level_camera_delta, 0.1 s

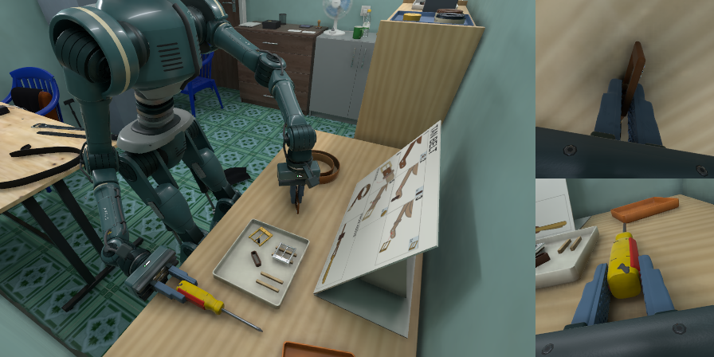R -181 553 300, 89 1 -45, -45 0 -89, 28. L 82 546 580, 1 100 2, -100 1 -9, 8. Base. Camera 568, 0 63 78, 100 1 0

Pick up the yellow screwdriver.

R500500500500500500473 L500500500500500500492
